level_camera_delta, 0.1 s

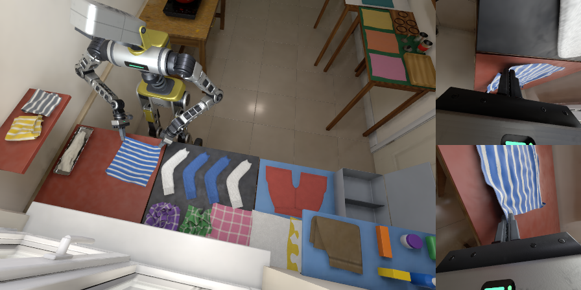R -563 1171 608, 8 64 -77, -18 -75 -64, 2. L -329 1170 560, -60 74 -29, 5 -33 -94, 1. Base. Camera 1980, 2 90 44, 100 -2 0

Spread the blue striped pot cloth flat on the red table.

R501504506501498499498 L502506506500499499499 B500500500
